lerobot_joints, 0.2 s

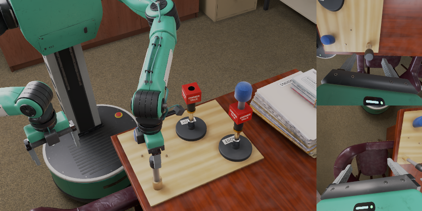R joints 83 39 -73 89 -96 102 -131, 651 -226 247, 0 0 -100, 0 100 0, 110. L joints 94 3 -103 44 102 -84 -65, 769 25 189, 0 0 -100, 97 -26 0, 79. Torso joints 616. Camera 1372 -248 1036, -64 32 -70, 50 86 -6
{"right_j1.pos": 82.5, "right_j2.pos": 38.7, "right_j3.pos": -72.6, "right_j4.pos": 89.3, "right_j5.pos": -96.4, "right_j6.pos": 102.1, "right_j7.pos": -131.0, "right_grip.pos": 100, "left_j1.pos": 93.8, "left_j2.pos": 2.5, "left_j3.pos": -103.3, "left_j4.pos": 43.8, "left_j5.pos": 101.9, "left_j6.pos": -83.6, "left_j7.pos": -64.8, "left_grip.pos": 72, "t1.pos": 616.4}

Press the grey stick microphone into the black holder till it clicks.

{"right_j1.pos": 82.5, "right_j2.pos": 38.7, "right_j3.pos": -72.7, "right_j4.pos": 89.3, "right_j5.pos": -96.4, "right_j6.pos": 102.1, "right_j7.pos": -131.1, "right_grip.pos": 100, "left_j1.pos": 92.8, "left_j2.pos": 2.5, "left_j3.pos": -103.4, "left_j4.pos": 43.6, "left_j5.pos": 101.4, "left_j6.pos": -82.9, "left_j7.pos": -64.9, "left_grip.pos": 72, "t1.pos": 616.3}
